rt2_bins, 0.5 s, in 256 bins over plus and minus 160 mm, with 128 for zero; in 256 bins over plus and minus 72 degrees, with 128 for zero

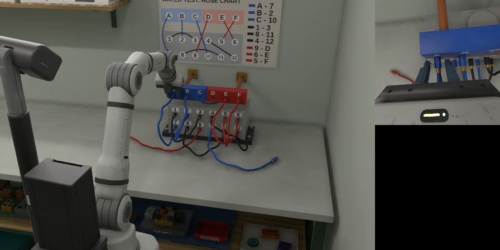R 718 43 1070, 53 6 -85, 10 -99 0, 33. Base. Camera -847 -581 1739, 85 30 -44, 33 -94 -1

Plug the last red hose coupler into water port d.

0 112 149 144 128 128 140 173 128 128 128
